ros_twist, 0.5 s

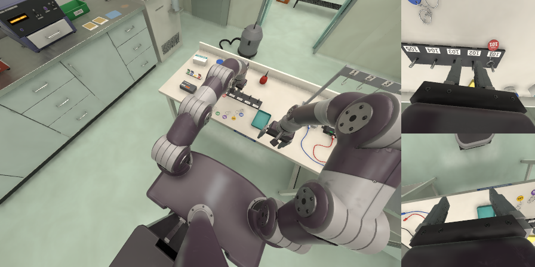R 399 -122 147, 0 0 -100, 0 100 0, 94. L 678 178 79, 25 0 -97, 11 99 3, 32. Camera -4 33 763, 37 23 -90, 53 -85 0

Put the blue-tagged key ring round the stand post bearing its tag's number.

right_twist: {linear: {x: 0.000, y: 0.000, z: 0.000}, angular: {x: 0.00, y: 0.00, z: 0.00}}
right_gripper: {position: 0.094}
left_twist: {linear: {x: -0.105, y: -0.166, z: -0.047}, angular: {x: 0.05, y: 0.35, z: -0.42}}
left_gripper: {position: 0.032}
